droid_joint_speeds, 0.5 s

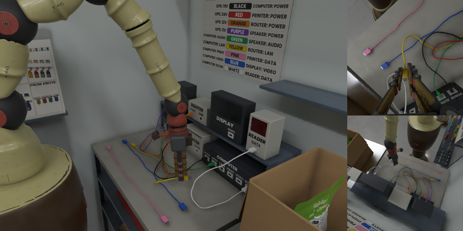R joints 11 19 37 99 -6 22 29, 534 -108 83, 5 -5 -100, 56 83 -2, 14. Torso joints 392. Base. Camera 85 -756 660, 50 77 -40, 84 -54 0

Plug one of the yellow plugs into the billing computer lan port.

[-0.02, 0.41, -0.18, -0.49, 0.16, 0.24, -1.04, 0.95, 0.000, 0.000, 0.000, 0.000]
